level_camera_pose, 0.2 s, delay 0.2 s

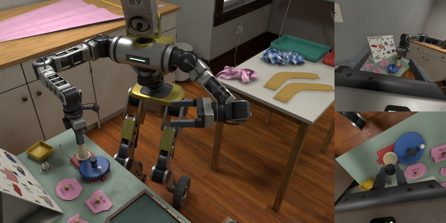R -351 800 910, 0 100 0, 55 0 -83, 27. L 23 571 773, -100 7 3, 3 9 100, 110. Base. Camera 931, 0 59 81, 100 0 0
R412700478500600500555500417027 L506643443400507503503509600110 B500500500

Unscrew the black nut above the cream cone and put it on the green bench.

R412700477500600500600500490001
